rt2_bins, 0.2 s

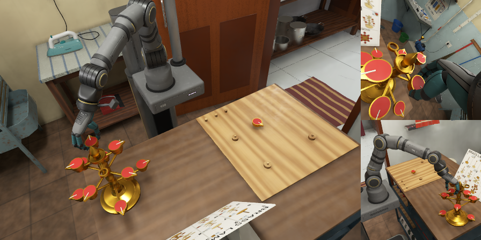R 413 -369 264, -1 0 -100, 41 -91 0, 36, tips 13 13 104, 18 62 105, 4 62 106. Base. Camera 1012 -267 830, -66 24 -71, 44 89 -12

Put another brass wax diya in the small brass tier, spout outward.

0 128 128 128 128 128 128 186 127 121 129 128 131 129 128 130 129 128 128 128
